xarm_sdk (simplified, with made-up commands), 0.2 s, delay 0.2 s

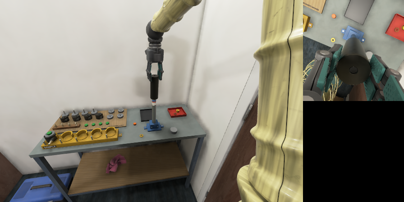R 731 -331 388, 0 0 -100, -15 -99 0, 48. Head -25 31. Camera 133 -38 618, 78 -36 -51, -42 -91 0
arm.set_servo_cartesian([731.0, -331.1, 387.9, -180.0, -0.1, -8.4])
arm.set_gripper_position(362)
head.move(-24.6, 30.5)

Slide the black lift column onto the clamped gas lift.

arm.set_servo_cartesian([730.2, -330.4, 380.7, -180.0, -0.2, -8.4])
arm.set_gripper_position(288)
